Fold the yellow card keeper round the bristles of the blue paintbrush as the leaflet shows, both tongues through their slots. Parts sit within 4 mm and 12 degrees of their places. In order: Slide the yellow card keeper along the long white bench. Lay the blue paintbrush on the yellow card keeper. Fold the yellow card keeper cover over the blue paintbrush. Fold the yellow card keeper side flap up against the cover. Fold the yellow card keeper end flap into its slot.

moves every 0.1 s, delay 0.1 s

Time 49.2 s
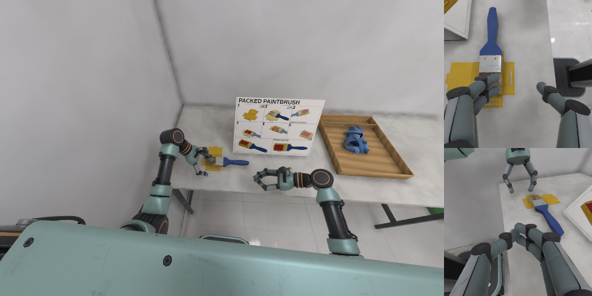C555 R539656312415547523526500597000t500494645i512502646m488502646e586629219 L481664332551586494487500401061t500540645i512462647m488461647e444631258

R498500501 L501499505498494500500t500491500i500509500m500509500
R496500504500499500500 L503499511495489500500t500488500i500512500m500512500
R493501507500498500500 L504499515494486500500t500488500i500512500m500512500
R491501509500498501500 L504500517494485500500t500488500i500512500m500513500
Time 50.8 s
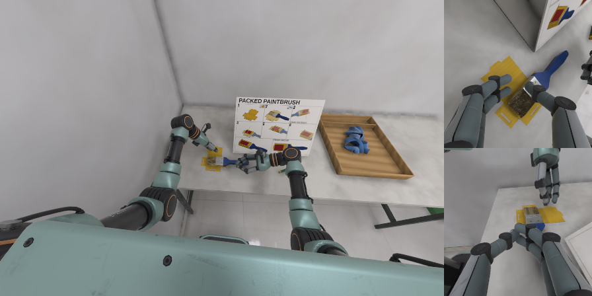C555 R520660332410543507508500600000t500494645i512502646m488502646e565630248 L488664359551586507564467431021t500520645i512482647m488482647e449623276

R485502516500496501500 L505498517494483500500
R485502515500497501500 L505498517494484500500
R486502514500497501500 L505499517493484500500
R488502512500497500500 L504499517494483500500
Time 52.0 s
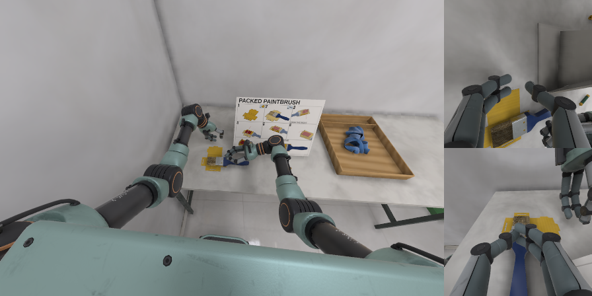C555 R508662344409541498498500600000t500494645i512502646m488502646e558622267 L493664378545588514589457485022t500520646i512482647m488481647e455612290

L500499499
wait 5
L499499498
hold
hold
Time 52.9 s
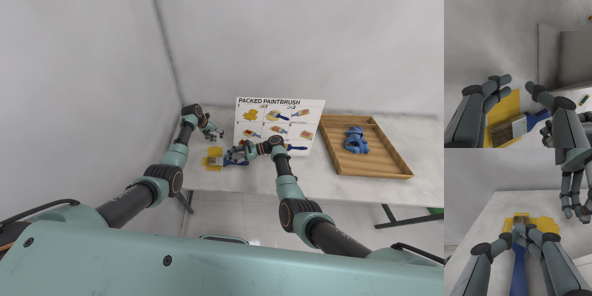C555 R508662345409541498498500600000t500494645i512502646m488502646e558622267 L493664377545588514589457485022t500520646i512482647m488481647e455612290

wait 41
R495505499 L500504498
R491511499 L500510497
R491512499 L499514497
R493510498 L499513498
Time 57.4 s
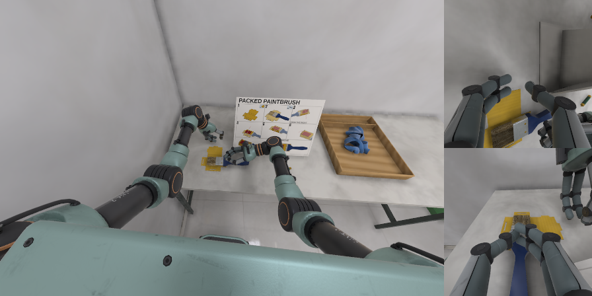C555 R506665345409541498498500600000t500494645i512502646m488502646e557621268 L493667377545588514589457485022t500520646i512482647m488481647e454612290

R496510498 L500511498500499500500
R499509499 L500507498
R500506499 L500505498
R501506498 L500504499
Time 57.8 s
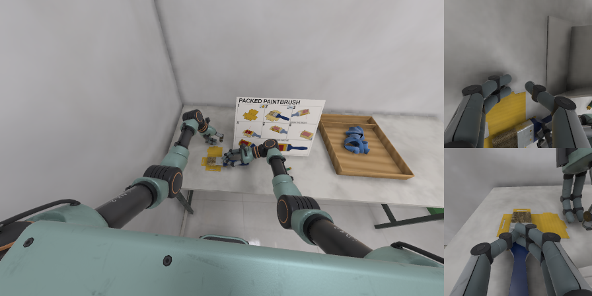C555 R504669345409540498498500600000t500494645i512502646m488502646e556620270 L493672377545588514589457486022t500520646i512482647m488481647e454612290

R501507498
L500501499
R501507498
L500501499m500498501
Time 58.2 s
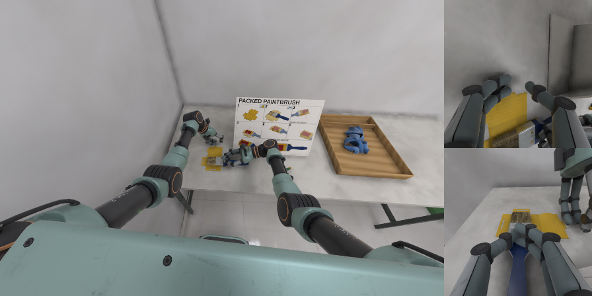C555 R504670346408540499498499600000t500494645i512502646m488501645e556619271 L493673377545588514589457486021t500520646i512482647m488482646e454612291

hold
R501507497 Lm500497501
hold
Rt500500499 Lm500496501
hold
Rm500502500 L500500497
Rm500502501 L500499495m500495502
Rm500502501 L500499494
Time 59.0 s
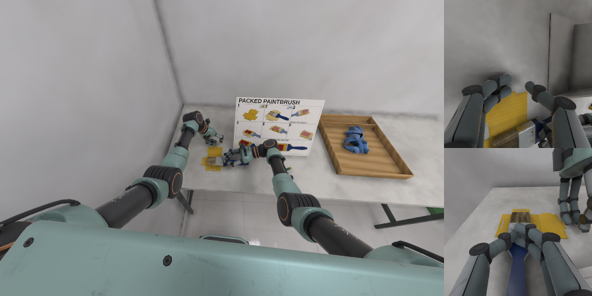C555 R504670346408540499498499600000t500493644i512502646m488501644e556619271 L493673376545588514589457486022t500520646i512482647m488482646e454613290

L500500495
L500499496
L500496496m500497501
L500494497
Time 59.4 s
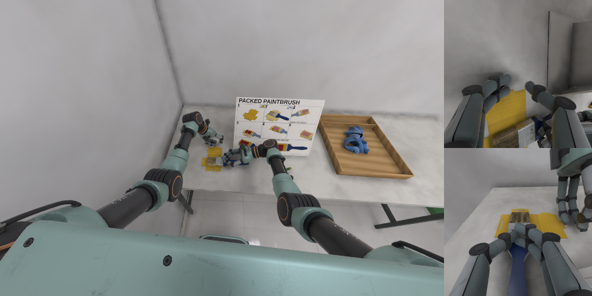C555 R504670345408540499498499600000t500493644i512502646m488500644e556619271 L493672375545588515589457486023t500520646i512482647m488478648e454614288

L500492497
L500488496m500501499
L500486494m500502499
L500486492m500503499
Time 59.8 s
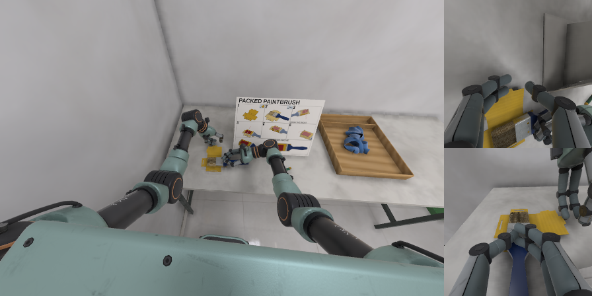C555 R504670345408540499498499600000t500493644i512502646m488500644e556619271 L493667374545588515589457486024t500520646i512482647m488478647e455615286

R502507497500500499500m500503502 L500486490m500503499
L500488489m500504499
Rt500501500 L500489488
Rt500500499 L500491488
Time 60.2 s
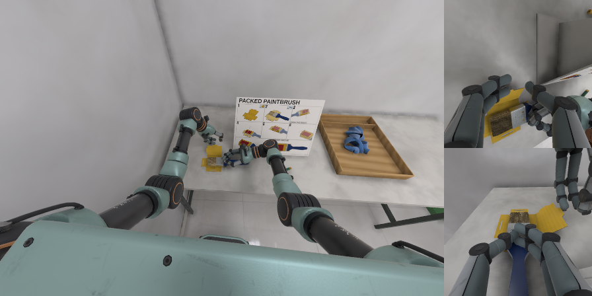C555 R504670346408539499498499600000t500493644i512502646m488500644e557619272 L493662371545588515589457486022t500520646i512482647m488481646e455617284

Rt500500499 L499494491
L498498503499501500500
L498504517499503500500
Rt500501500m500503501 L497513522499507500500
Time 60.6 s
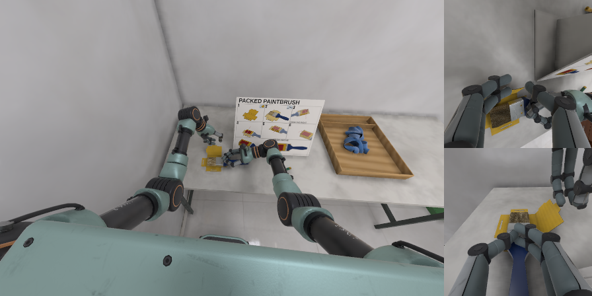C555 R504670346408539499498499600000t500492643i512502646m488500644e557619272 L492660370545588513589457485021t500520646i512482647m488482646e455618283

L495520519498511500500m500499500
L495520512498511500500
L496516504499509500500
Rm500504502 L498512499500507500500
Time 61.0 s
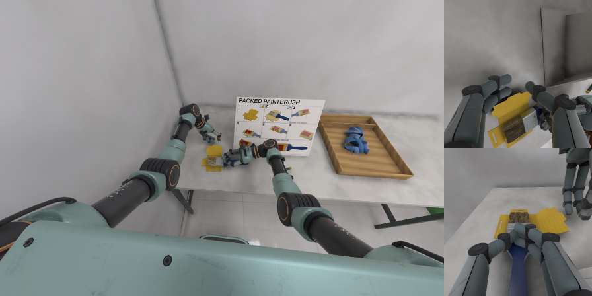C555 R504670345408539499498499600000t500492644i512502646m488500644e557619271 L490668376546589504586456474022t500520646i512482647m488481646e452608295

L499506499
Rt500500501 L500502499500501500500
Rt500500501
Rt500501500
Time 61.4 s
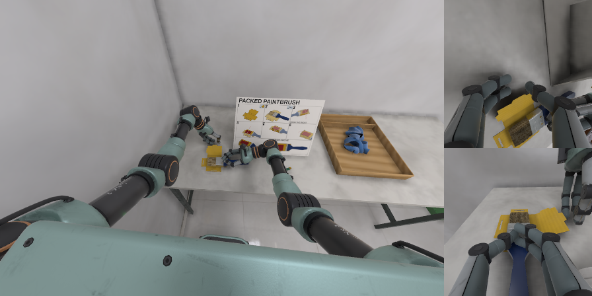C555 R504670345408539499498499600000t500493644i512502646m488500644e557619271 L490671376546589502585456469022t500520646i512482647m488481646e452606297

Rt500500499
L500500499
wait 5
L501500500
hold
hold
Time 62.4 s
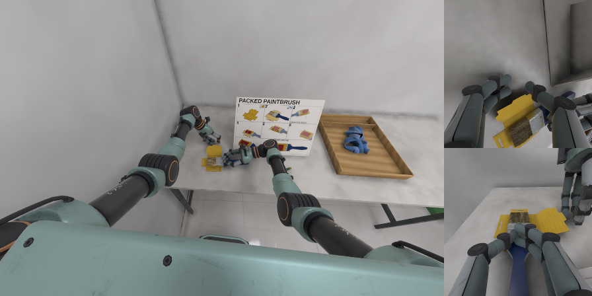C555 R504670345408539499498499600000t500492643i512502646m488500644e557619271 L490671376546589502585456470022t500520646i512482647m488481646e452606297

L500500500
hold
L500499499500501501500
L498498494498501501500
Rt500501500 L496497490496500501500
L496493488494498502500
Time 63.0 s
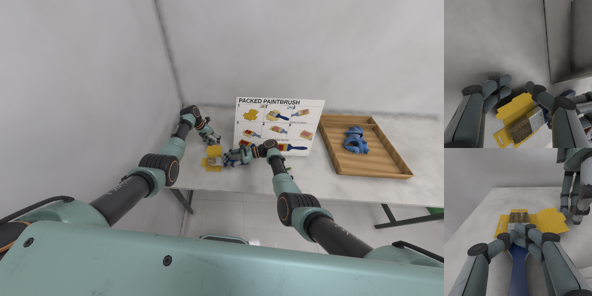C555 R504670345408539499498499600000t500492643i512502646m488500644e557619271 L489671375546589500585457470022t500520646i512482647m488481646e452606297

L498490488492496502500
L500492488489492502500
L500498488487489503500
L499505488489489502500
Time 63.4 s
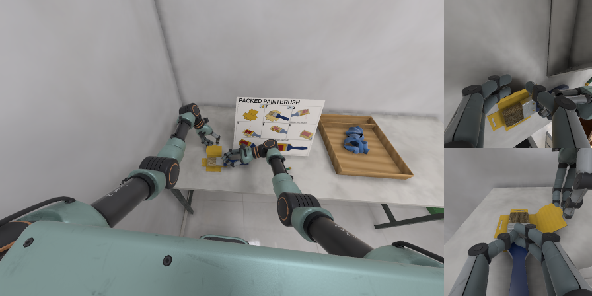C555 R504670345408539499498499600000t500492644i512502646m488500644e557619272 L489668370543590492588456484022t500521646i512482647m488481646e452607296

L499509488491491501500
L499510488494494501500
L499508488
L499503489498500500500
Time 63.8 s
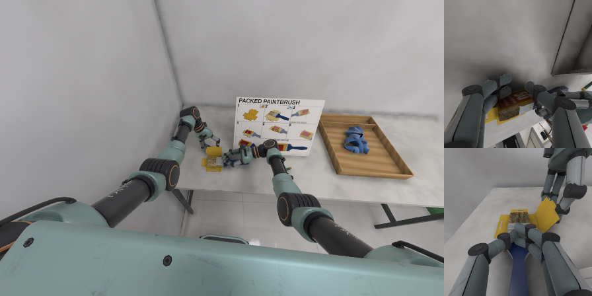C555 R504670345408539499498499600000t500492644i512502646m488500644e557619271 L488672364543589486590457499022t500521646i512482647m488481646e452609295

L499498492498500500500
L498496494497500500500
L498496493497500500500m500500501
L498495494497500500500
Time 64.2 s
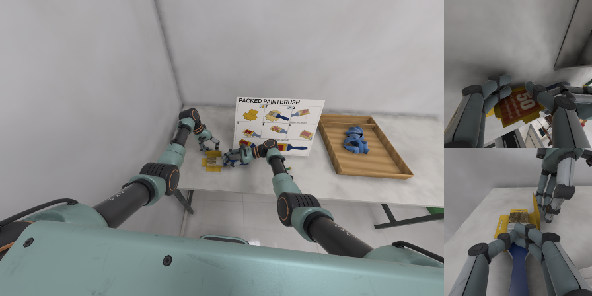C555 R504670345408539499498499600000t500492644i512502646m488500644e557619272 L487671361543589483590457500022t500521646i512482647m488482646e452611292

L499496493497500500500m500498501
L499496493496500501500
L499497492496500501500m500498501
L499497493496500500500m500498501
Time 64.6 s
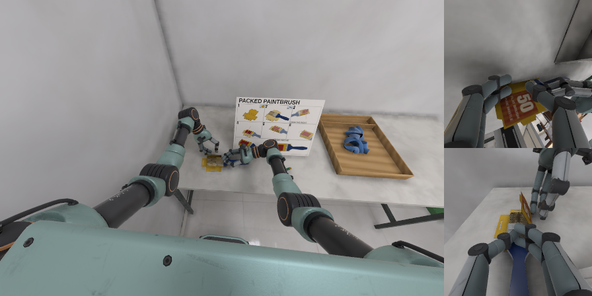C555 R504670346408539499498499600000t500492644i512502646m488500644e557619272 L487669358542588479590458503022t500521646i512482647m488481647e452612292

L499498492496500500500m500498500
L499500492497500500500
L500501491497500500500
L500503492
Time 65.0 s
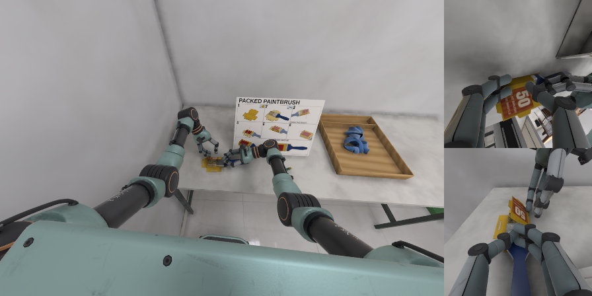C555 R504670345408539498498499600000t500492644i512501646m488500643e557619271 L486669355542587475590458505021t500521646i512482647m488482646e451612291

L501504494
L501504495m500496502
Ri500501500
Lm500495503
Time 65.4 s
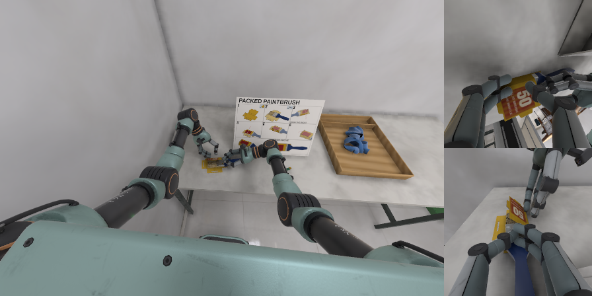C555 R504670345408540498498499600000t500492644i512500645m488500643e557619272 L486669354542587475591458505021t500521646i512482647m488483645e451613290

Lm500494503
Rt500501500 L500502499500500500500m500495502
Rt500501500 L500502499
Rt500501500
Rt500500499m500505503 Lm500494502
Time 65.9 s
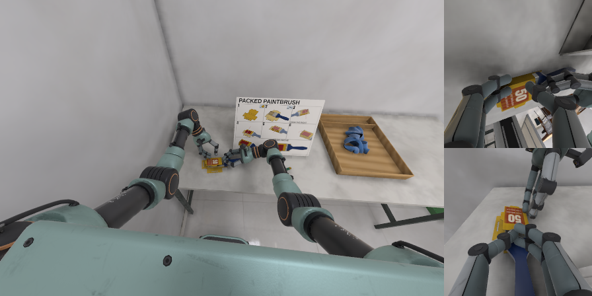C555 R504670346408540499498499600000t500492644i512502646m488500643e557619272 L486669353542587474591458505022t500521646i512482647m488482646e451613290

Rt500500499
Rt500500499 L500499499500496500500
Rt500500501 L499497498501493500500
Rt500500501 L499498496502495500500
L499500494502498500500
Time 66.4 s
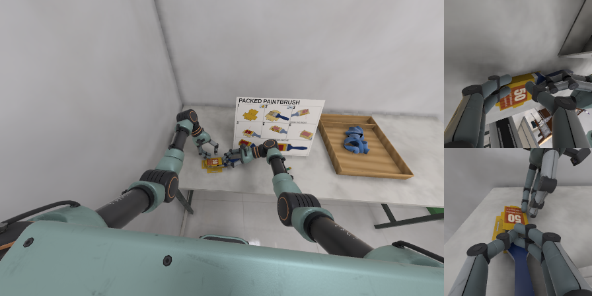C555 R504670345408540499498499600000t500491644i512502645m488499643e557619272 L486669353543587477590458510023t500521646i512482647m488480647e451615288

L500502494
L500503495501500499500
L501503497m500496501
hold
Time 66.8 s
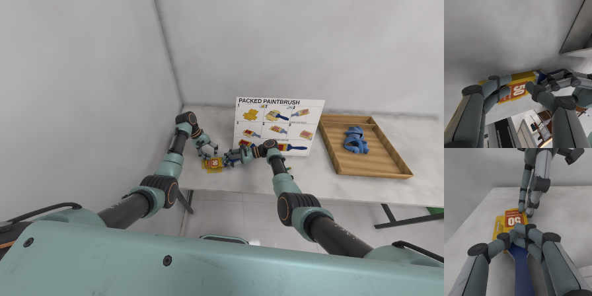C555 R504670346408540499498499600000t500491644i512502645m488499643e557619272 L486669351544588480590457510023t500521646i512482647m488480647e451618284

L501503499500500500500m500496501
R500506498499500499500
L501502499
hold
hold
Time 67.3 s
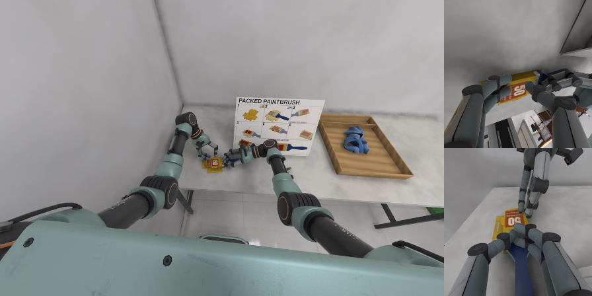C555 R504670346408540498498499600000t500491644i512502645m488499643e557619272 L486669351544588480590458510022t500521646i512482647m488481646e451618284

R499498497
R496491496
R486490495t500501500
R479495494t500505498i500497499m500498499
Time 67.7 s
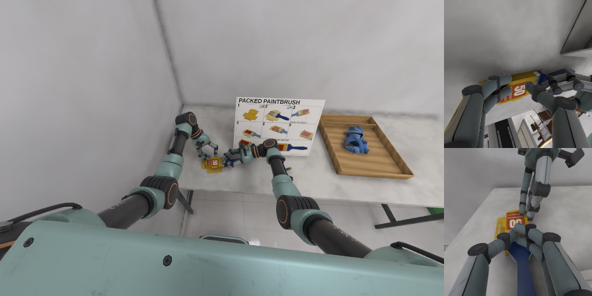C555 R503668344409541498498500600000t500491644i512502645m488504646e556620269 L486669350543588479590458510022t500521646i512482647m488482646e451618283

R483502495t500513493i500490495m500490495
R492505498t500515492i500488494m500487494
R497507499t500507496i500493497m500494497 Lm500494502
R500506499t500499500i500499500m500500501
